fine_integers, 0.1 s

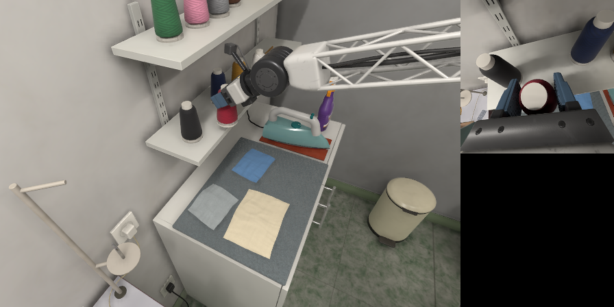R 279 -963 440, 21 -78 -58, -97 -26 0, 51. Camera 691 -476 825, -47 -54 -69, -73 69 -4
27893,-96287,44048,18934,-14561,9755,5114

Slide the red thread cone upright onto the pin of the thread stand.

29287,-91045,44146,19236,-14285,9829,4325
